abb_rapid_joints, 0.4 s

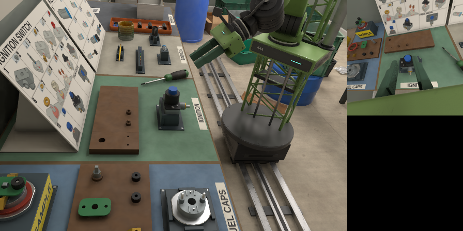R joints -13 37 98 -84 36 -63, 1006 72 197, 64 -45 -62, -58 -82 0, 35. Torso joints 592. Base. Camera 1637 496 559, -65 -48 -59, -65 75 11
MoveAbsJ [-12.9,37.4,97.9,-83.5,36.1,-63.2], vmax, fine, tool0;
g_MoveTo 35.0;
Set_torso [591.5];
Set_base [0.0,0.0,0.0];

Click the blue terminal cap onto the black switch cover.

Stop;
